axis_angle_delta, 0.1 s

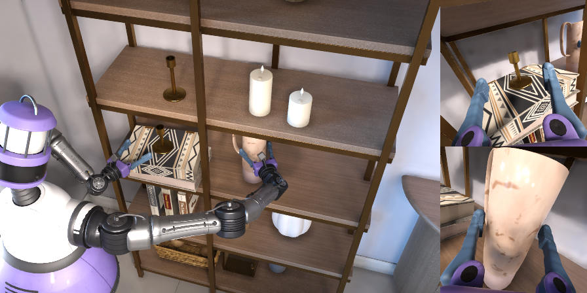R 664 -519 1059, 83 55 -1, 55 -83 0, 100. L 509 -96 1094, 92 -37 7, -37 -93 0, 100. Camera -595 -778 2354, 67 22 -71, 29 -96 -2

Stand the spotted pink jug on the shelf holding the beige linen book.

right position: -2.3 -1.5 -0.2
left position: 0.0 0.0 0.0; rotation: -0.98 0.15 0.13 0.1
